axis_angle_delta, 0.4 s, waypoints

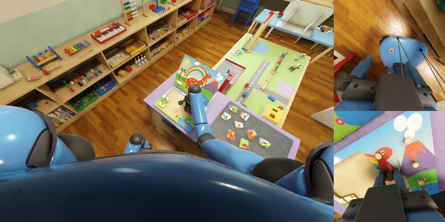R 537 -117 808, 0 0 -100, -77 -64 0, 28. L 216 190 726, 0 0 -100, 0 -100 0, 94. Base. Camera 93 7 1580, 46 5 -89, 11 -99 0

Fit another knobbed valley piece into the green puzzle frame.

right position: 0.0 0.0 1.3
base: 0.0 0.0 0.0
